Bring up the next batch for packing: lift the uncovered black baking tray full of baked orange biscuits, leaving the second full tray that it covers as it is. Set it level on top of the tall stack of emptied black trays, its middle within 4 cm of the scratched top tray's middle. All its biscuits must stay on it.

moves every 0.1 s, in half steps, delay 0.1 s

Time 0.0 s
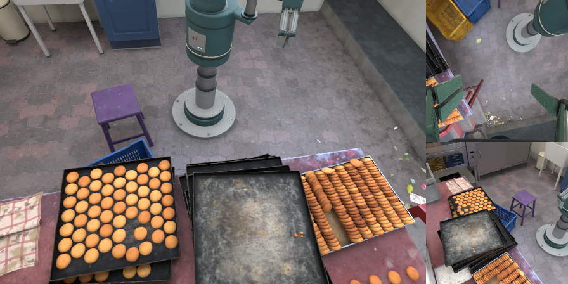C559 R584654474506600498514501599164e505494586

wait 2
R498500498
R494500496
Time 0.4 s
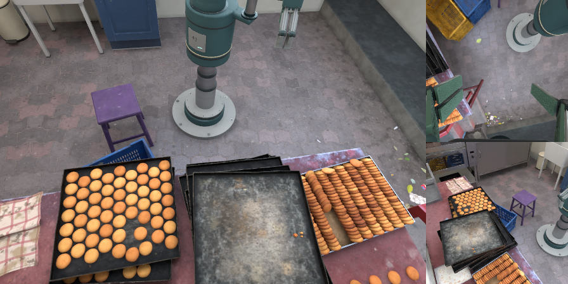C559 R584654474506600498514501599164e505494586

R487502493500498498493
R475502486498498496500
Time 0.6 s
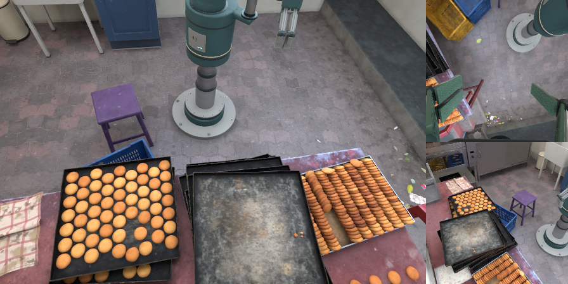C559 R583654474507600498514501599160e505494586

R462502477498498496493
R450504470498496494500
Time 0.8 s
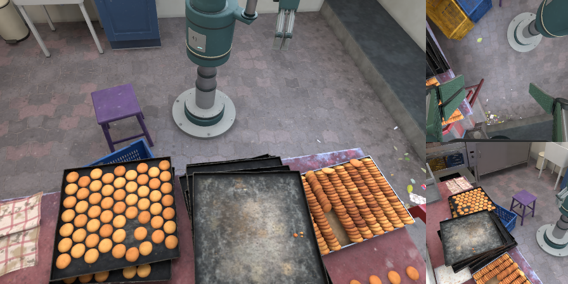C559 R580654472508600497513502599153e505494587

R437506462496496494490
R425504457494496494500
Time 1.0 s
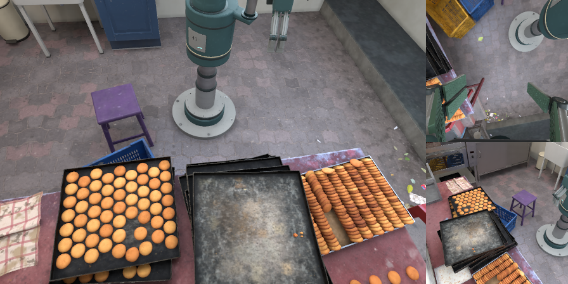C559 R574654468512599497511502599146e505494587

R418504450493494492488
R410506444491494493500
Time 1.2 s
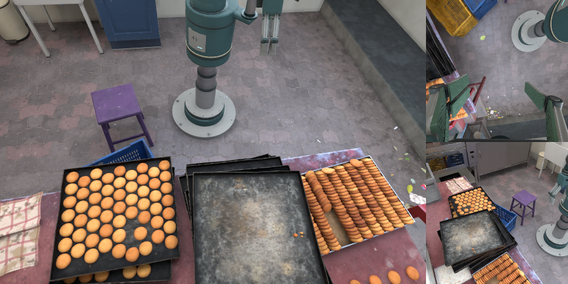C559 R565655463516599496509503600136e505494588

R404508445490496495488
R404508445488496497500
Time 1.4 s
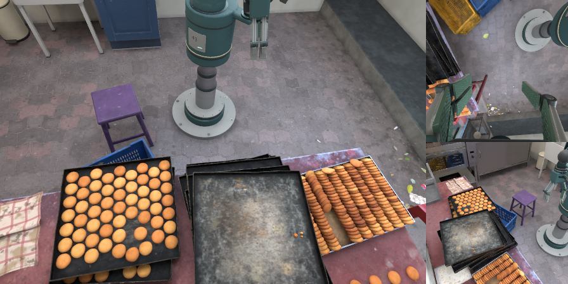C559 R555656457520598494506505600124e507494588

R405506441488496497488
R405506441486496499500
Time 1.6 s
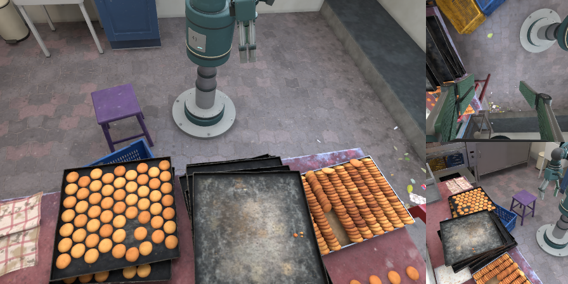C559 R544656451524597490505509600113e508494586

R404508443486496499488
R404506443486496499500
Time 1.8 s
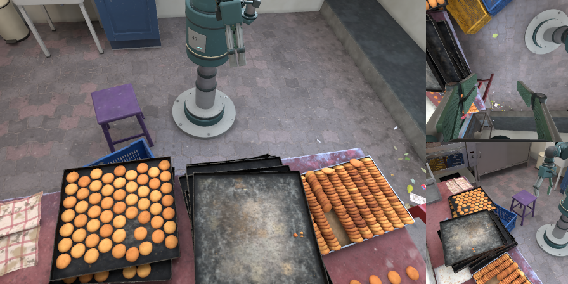C559 R534657444527595486503513599102e509493582

R403506441484498501488
R406506443484498501500
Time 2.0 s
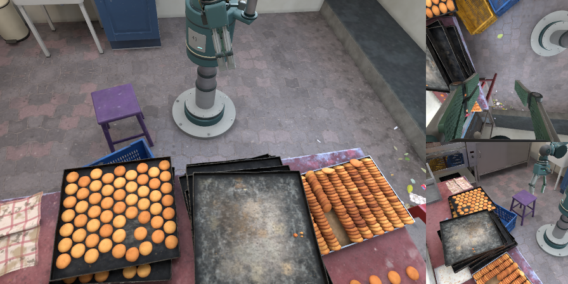C559 R523658438530594482501518598090e509493578

R406508443484498503488
R403508441484498503500
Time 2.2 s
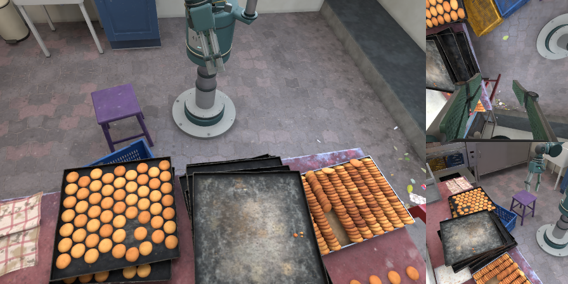C559 R512658432532592477500524597079e508494573

R403506441484498503489
R403506439482500503500
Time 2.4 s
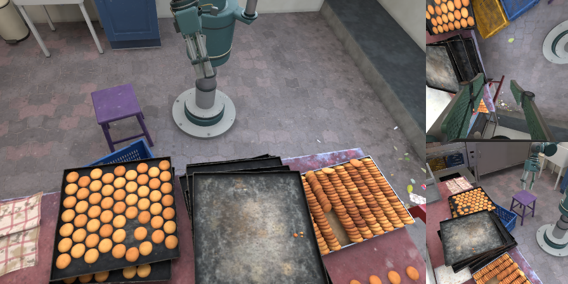C559 R502659425533590472499530596068e506494567

R405508441482500505491
R404508443482500507500
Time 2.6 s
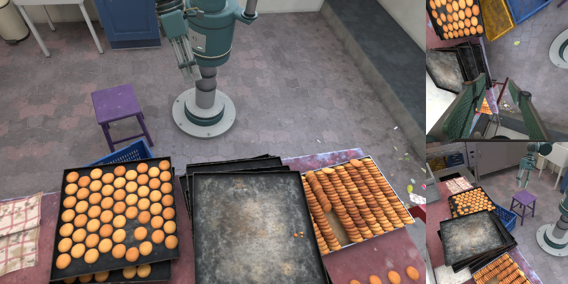C559 R491660419533588467499536593057e503495560

R405506441482500507492
R406506443482502507500
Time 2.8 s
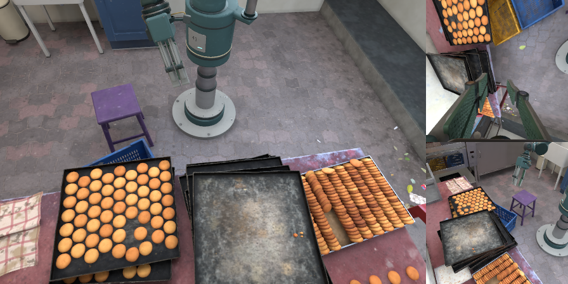C559 R480661413532586461497542591049e500496555

R403506441482502507500
R403506441483502509500
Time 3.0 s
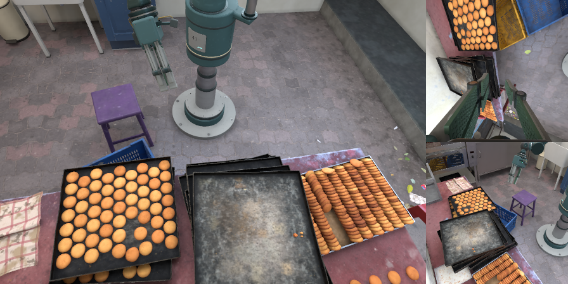C559 R470661406531584456497547588045e496497549

R403506441483502509500
R403508441481504511500
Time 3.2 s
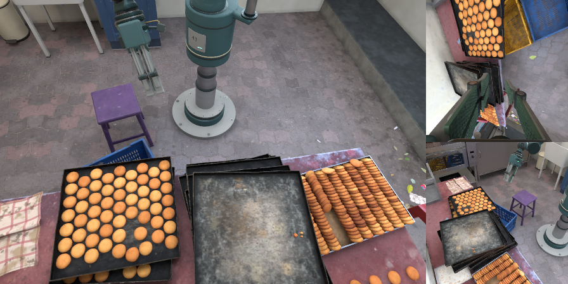C559 R459662400529582451496552585045e491499544

R403508441481504511500
R408506443483504513500
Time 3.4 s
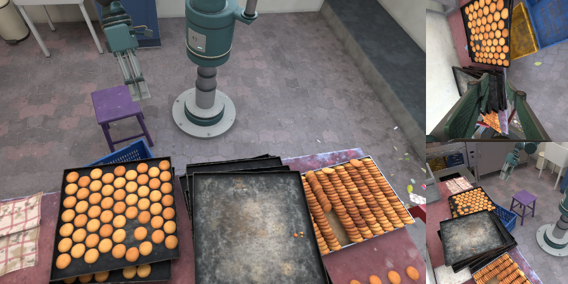C559 R448663394527579445494558581045e487501539

R406506443483506513500
R414504446485506513500
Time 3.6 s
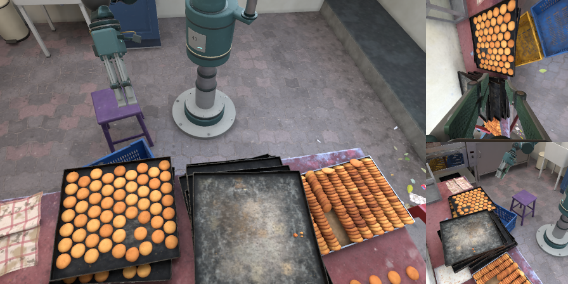C559 R438664387523577440492563578045e482503534

R422504452487506513500
R437504458489504513500
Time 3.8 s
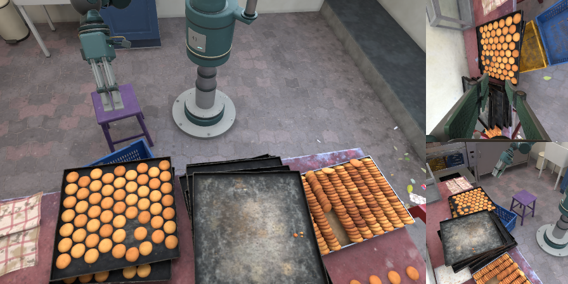C559 R428664382520574436491566574045e478506530

R448504468489504511500
R460502477493504509500
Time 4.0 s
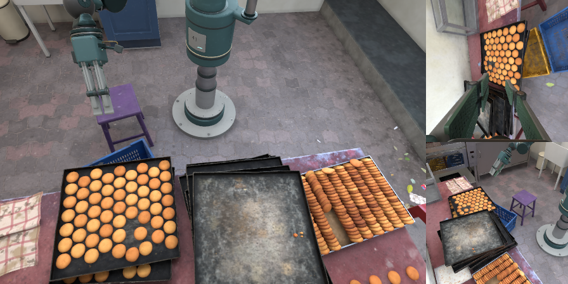C559 R422665378516573433489569572045e474508527

R475500484494504506500
R487500489
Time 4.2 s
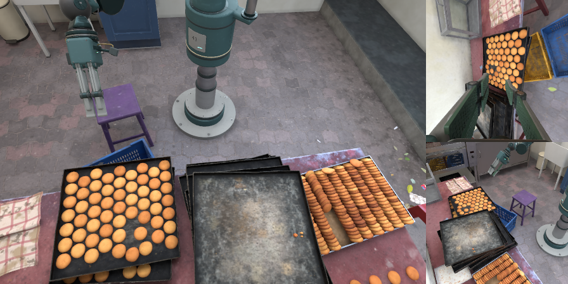C559 R418665376514571431488570570045e472509525

R494502494
R498500496
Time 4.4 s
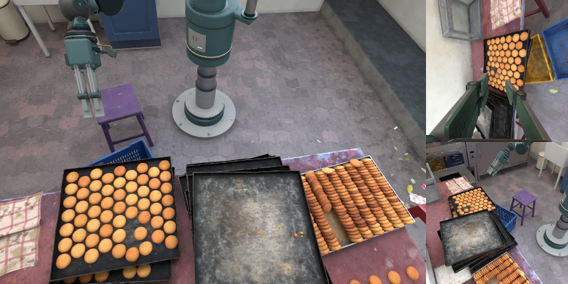C559 R417665375513571431488570570045e472509524

R500500498
R500500500
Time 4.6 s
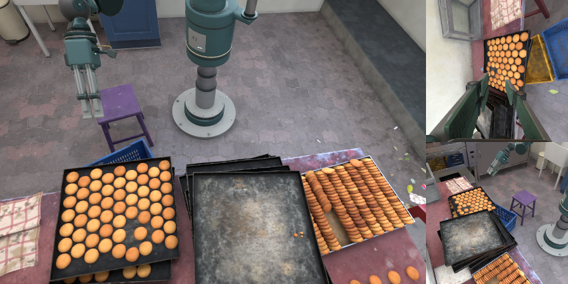C559 R417665374513571431488571570045e472509524

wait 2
R500502500
R500510500e500510500
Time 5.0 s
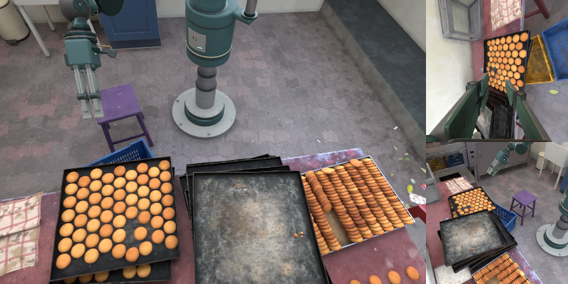C559 R416665375513571431488571570045e472509524

R500520500e502522502
R500530500e502532502
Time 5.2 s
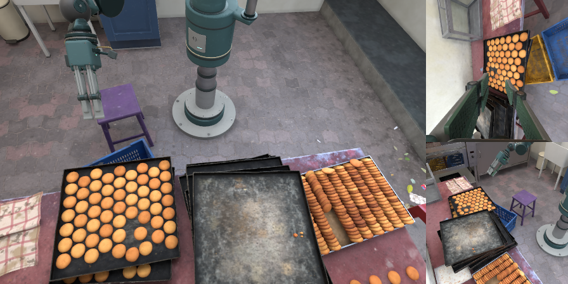C559 R416667375513571431488571570045e472510524

R500538500e500538500
R500546500e498542496
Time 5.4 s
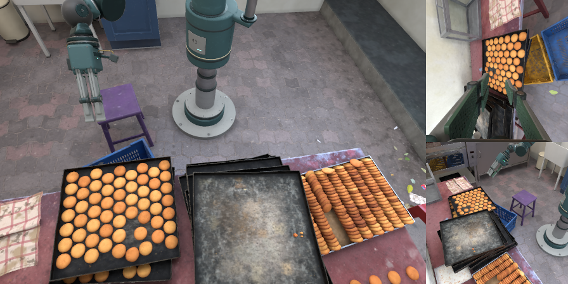C559 R416670375513571431488571570045e472514524

R500552500e496544494
R500546500e498542496
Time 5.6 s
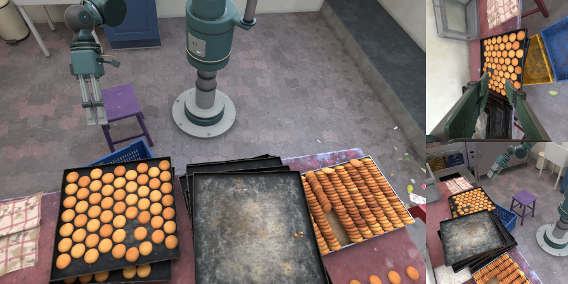C559 R417676375513571430488571570045e471518523

R500540500e500540500
R500538502e502540502
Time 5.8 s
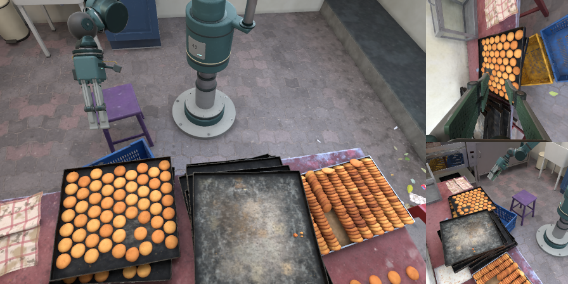C559 R416681374513571430488571570045e471523523

R500542500e502540500
R500540500e500538500
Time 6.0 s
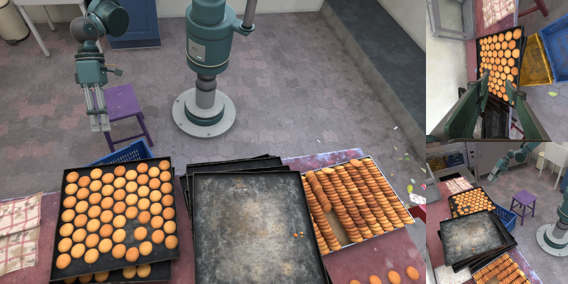C559 R416685375513571431488571570045e471528523

R500536500e502536500
R500536500e502538502
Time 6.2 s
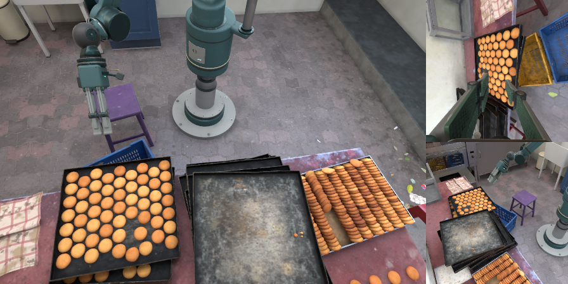C559 R416690375513571430488571570045e471532523

R500540500e502540502
R500538500e502540502
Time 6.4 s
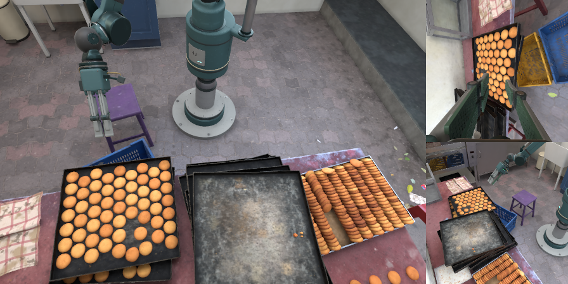C559 R416694375513571431488571570045e471536523

R500538500e502540502
R500542500e500540500
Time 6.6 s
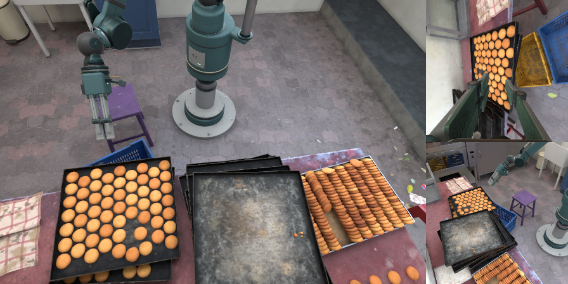C559 R417698375513571431488571570045e471541523

R500540500e500538500
R500536500e502538502
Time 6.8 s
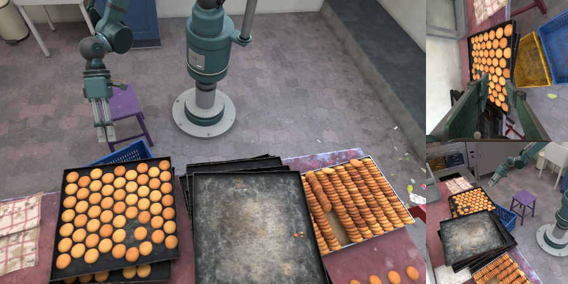C559 R416703375513571430488571570045e471545523

R500538500e502540502
R500542500e500540500
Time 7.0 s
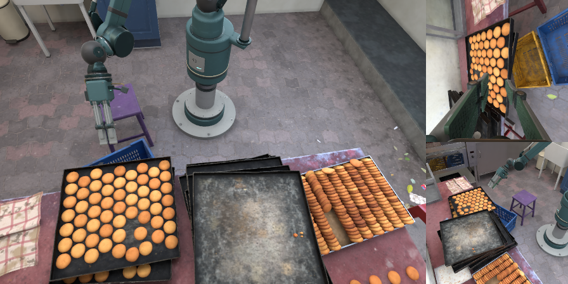C559 R416707375513571431488571570045e471549523

R500538500e502538502
R500538500e502538502
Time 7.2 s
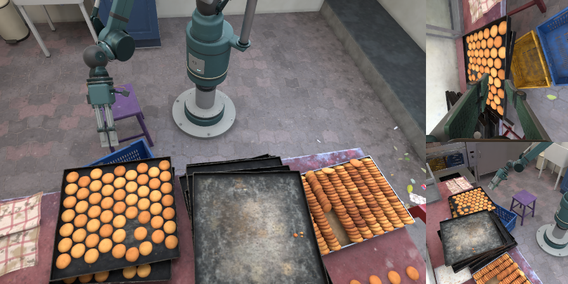C559 R416711375513571430488571570045e471554523

R500536500e502538502
R500534500e502538504
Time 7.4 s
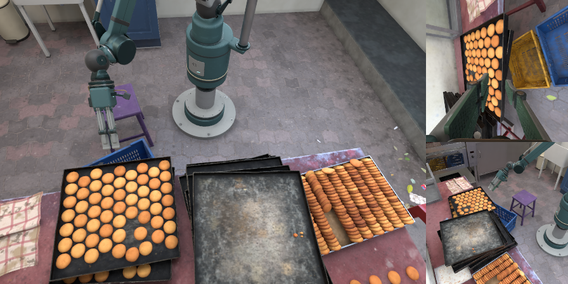C559 R417716375513571431488571570045e471558523

R500526500e507534510
R500518500e504522506
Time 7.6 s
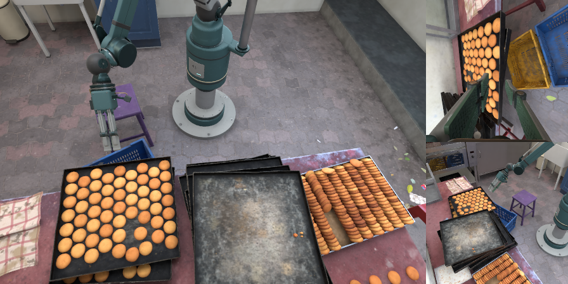C559 R417719375513571431488571570045e471562523

Re502508502
hold
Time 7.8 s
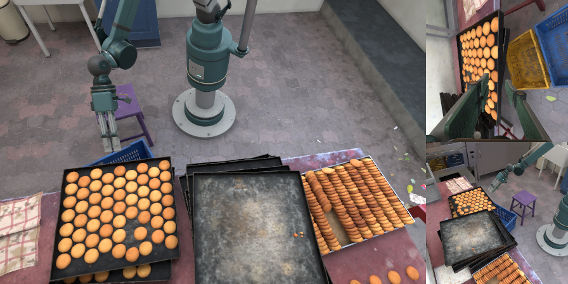C559 R417721375513571431488571570045e472565524

hold
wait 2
R502506496
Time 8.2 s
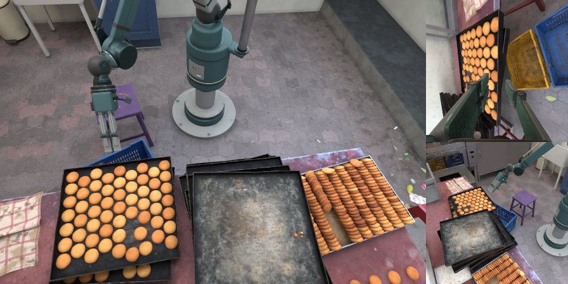C559 R417721375513571431488571570045e472565524

R503514490
R509528479
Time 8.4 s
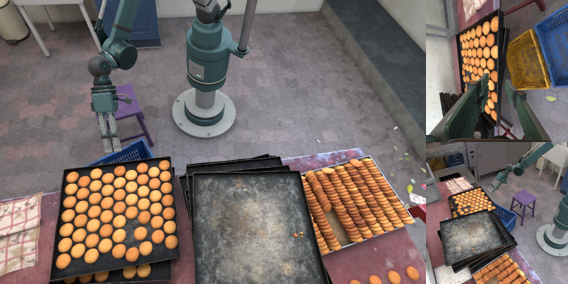C559 R417721374513571431488571570045e472565523

R512540471
R513548465
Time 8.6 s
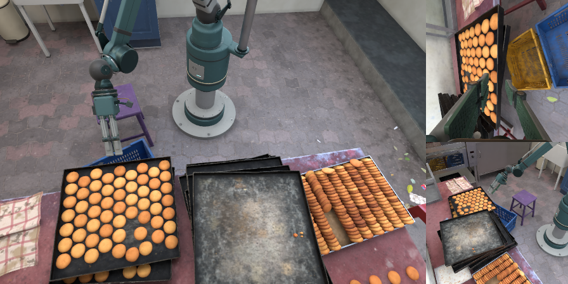C559 R418725371513571430488571570045e471567521

R514544467
R510532475
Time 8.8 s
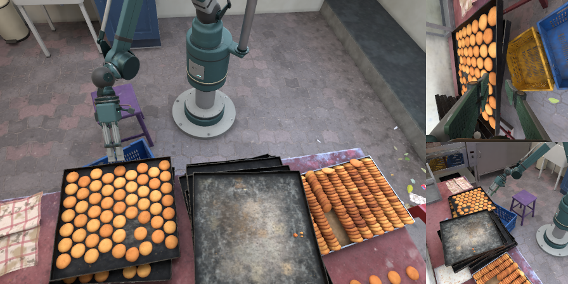C559 R419730367513571430488571570045e469570516

R505518488
R502508496
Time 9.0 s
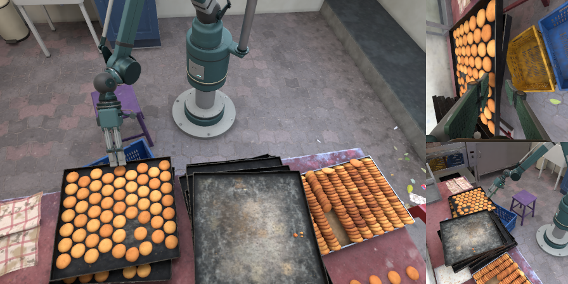C559 R420733365513571430488571570045e468572512

hold
R500500500500500500464
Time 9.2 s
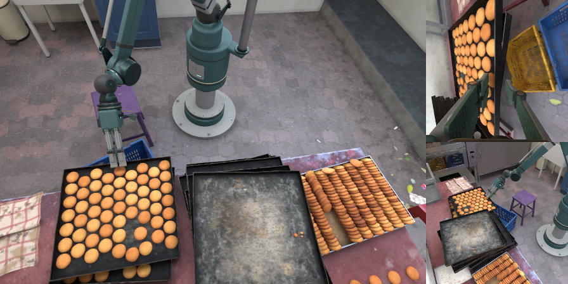C559 R420734365513571430488571570045e468573511

hold
hold
hold
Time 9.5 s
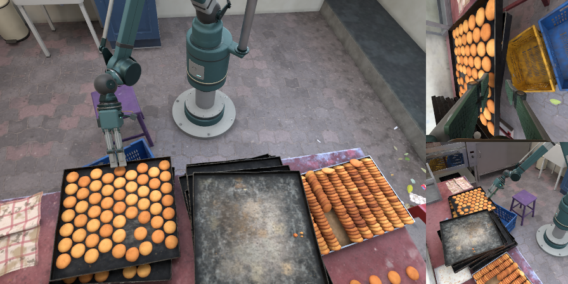C559 R420734365513571430488571570043e468573511

hold
hold
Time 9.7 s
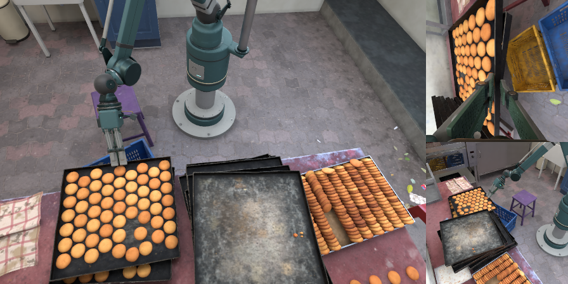C559 R421734364513571430488571569012e468573511

hold
R498502504500500500496
R495502508
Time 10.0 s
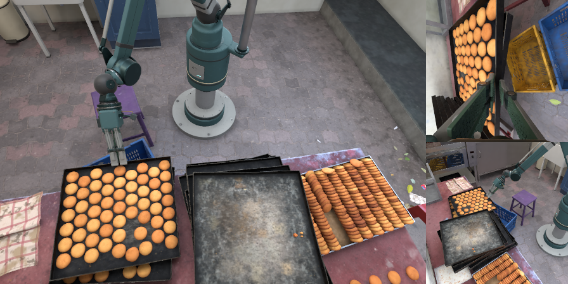C559 R421734364513571430487571569011e468573511

R486502523500498500500
R477502538502496500500
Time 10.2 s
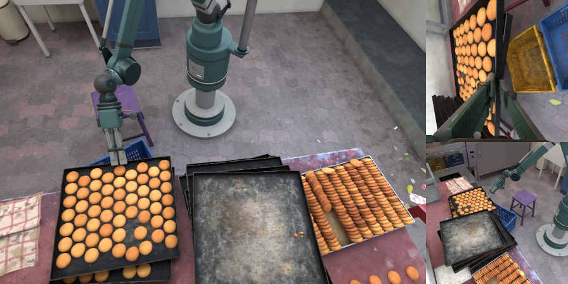C559 R420734365513570430487571569011e467572511

R468502552502494500500
R462502563500494500500
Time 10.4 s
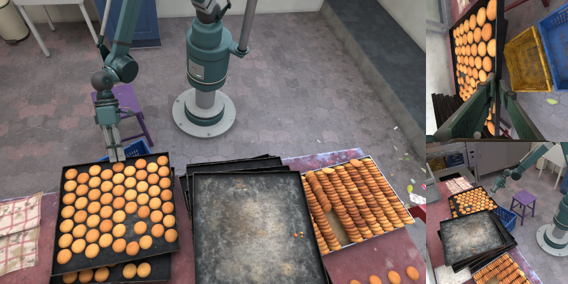C559 R417734370515571431485571569011e466572513

R457502569500494500500
R457502569502494500500
